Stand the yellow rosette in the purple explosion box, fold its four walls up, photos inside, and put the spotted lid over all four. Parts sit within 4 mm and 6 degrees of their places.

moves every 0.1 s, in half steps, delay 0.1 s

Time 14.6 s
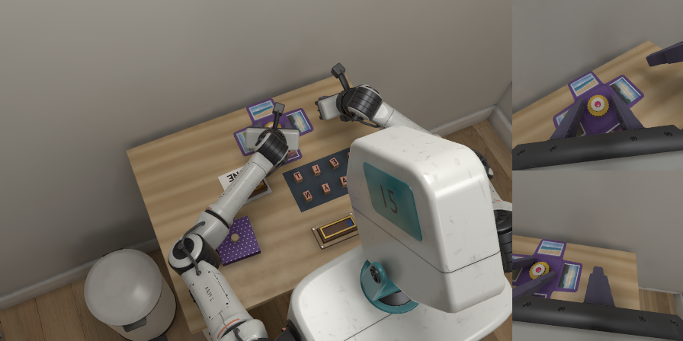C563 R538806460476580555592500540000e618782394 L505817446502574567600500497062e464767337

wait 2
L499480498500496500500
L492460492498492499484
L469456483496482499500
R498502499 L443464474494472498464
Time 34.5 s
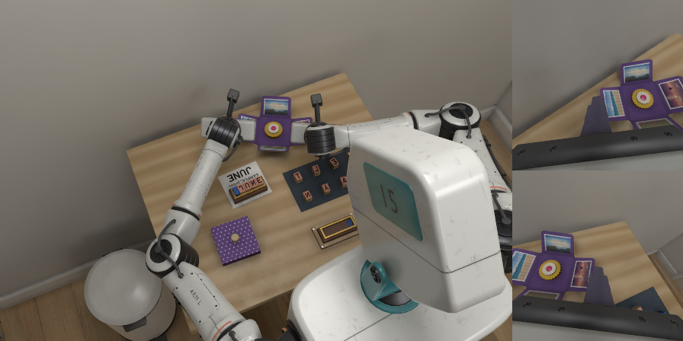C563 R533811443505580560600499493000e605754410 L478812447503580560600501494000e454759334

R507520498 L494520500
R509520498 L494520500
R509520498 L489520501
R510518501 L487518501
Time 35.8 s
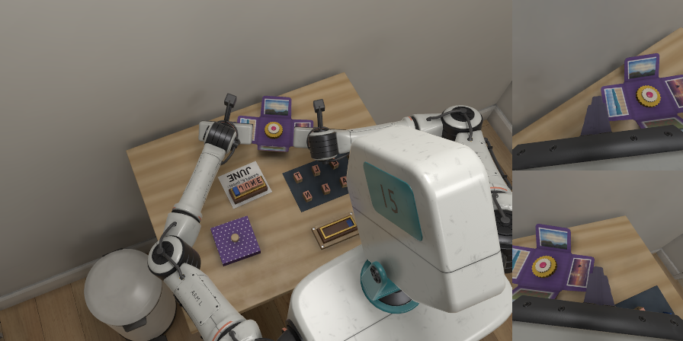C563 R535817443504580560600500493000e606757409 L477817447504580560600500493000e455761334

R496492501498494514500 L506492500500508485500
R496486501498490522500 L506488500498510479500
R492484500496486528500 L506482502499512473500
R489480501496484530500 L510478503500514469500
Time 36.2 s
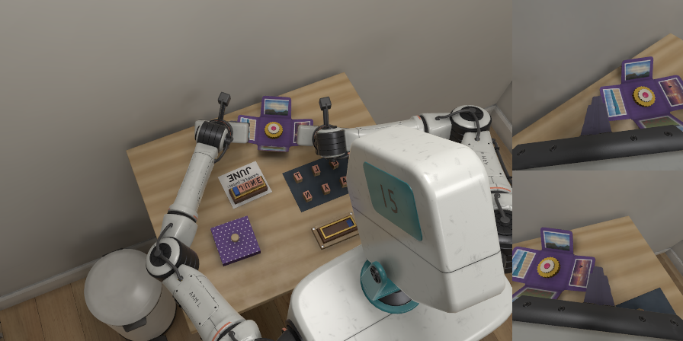C563 R534815443491580559599512499000e617756409 L478815447517579559598488488000e454761333

R487478503496484530500 L512478501500514469500
R484478504498486531500 L519478499502512469500
R481480503498486529500 L521478500502512469500
R474480503499484527500 L525480499504512472500
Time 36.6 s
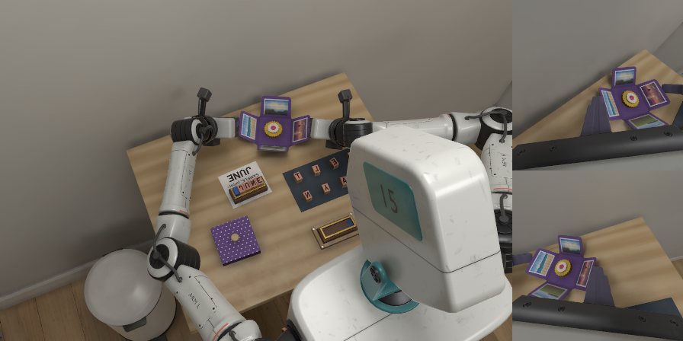C563 R531810444466577554593534510000e630755406 L481810447541571557591465478000e456762334

R472484505501484525500 L527482499503510474500
R472488505502488521500 L528488497503510476500
R470492502501490517500e509500496 L531492500503508480500
R470496502501494511500e493500502 L529498500
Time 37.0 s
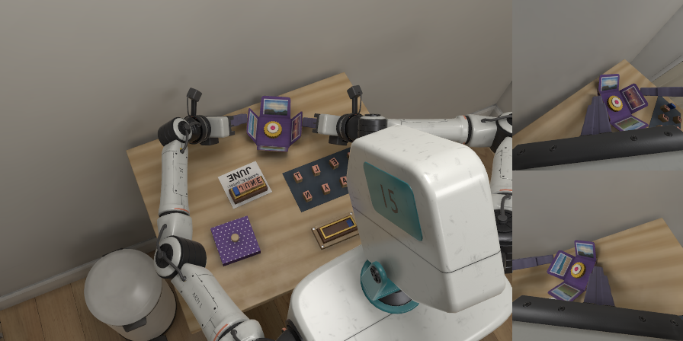C563 R525807444448569550585550519000e635755404 L487807447558560554581449470000e459763336

R472500503 L528500497
R472504503 L526504497500500500500
R474506503 L526506497
R477508502 L523508498
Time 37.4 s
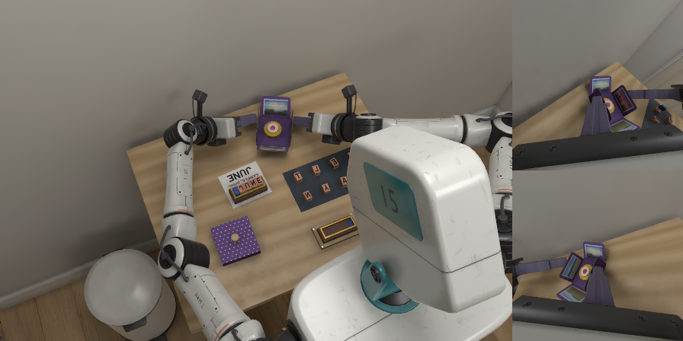C563 R519807445445567549583552521000e630757405 L493807446560558554579447469000e460765335

R479510500 L521510500
R483512501 L517512499
R485512500 L515512498
R489510501 L511510499
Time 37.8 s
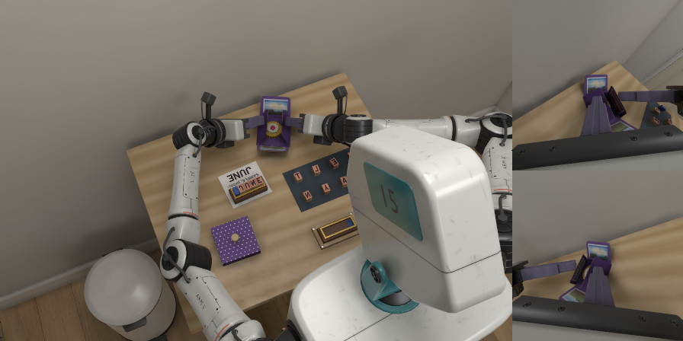C563 R514809445445567549583552521000e626759406 L497809446560558554579447469000e460767334

R492508500 L508508500
hold
hold
R506498502 L494498500
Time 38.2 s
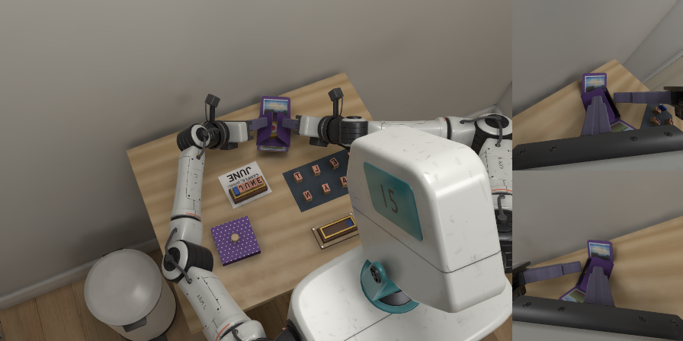C563 R513810445445567549583552521000e625759406 L499810446560558554579447469000e461767335

R512494501 L487494501
R519490499 L481490501
R523488498 L477490502
R525492499 L474492503
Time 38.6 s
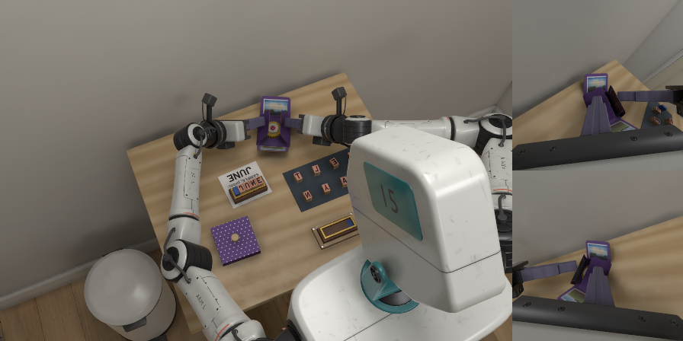C563 R516809445445567549583552521000e629758405 L496809446560558554579447469000e460766335

R525496499 L474494503
R528500497 L474500503
R528504497 L472504503
R530508498 L472508503
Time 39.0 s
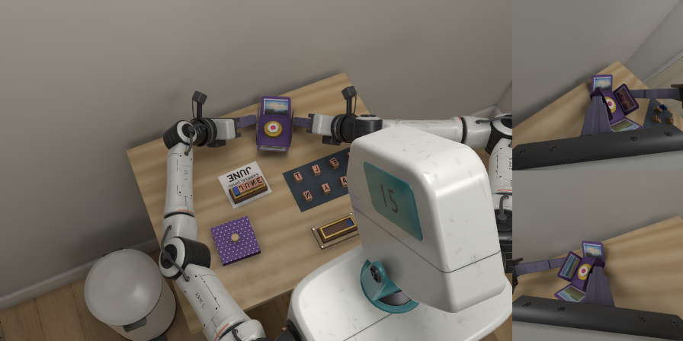C563 R522808445445567549583552521000e634757404 L490808447560558554579447469000e460763336

R528512497 L472510503
R525514499e521492493 L475514501
R523516500 L479516502
R521508498 L479510502
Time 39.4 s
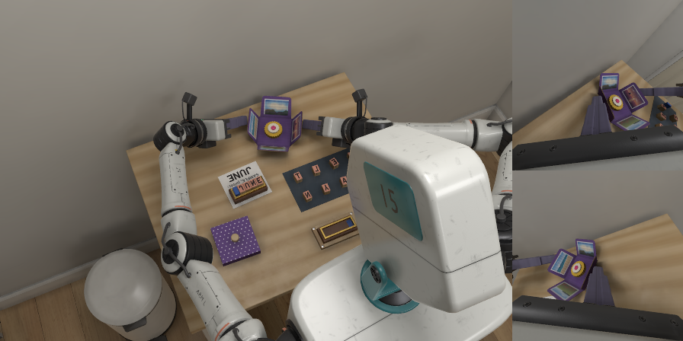C563 R528811444445567549583552521000e639756402 L484811447561558554579447469000e462761339

R521500498 L479500502
R513498499 L487498501
hold
hold
